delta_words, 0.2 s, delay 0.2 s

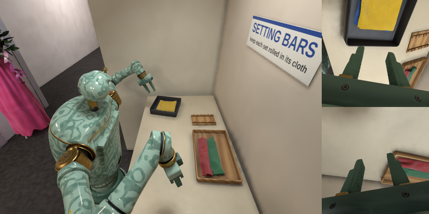R 27 573 344, 25 97 4, -35 5 93, 41. L -104 592 1082, 44 89 -13, 86 -46 -23, 40. Base. Camera 786, -3 57 82, 100 5 0

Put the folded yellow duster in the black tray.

done
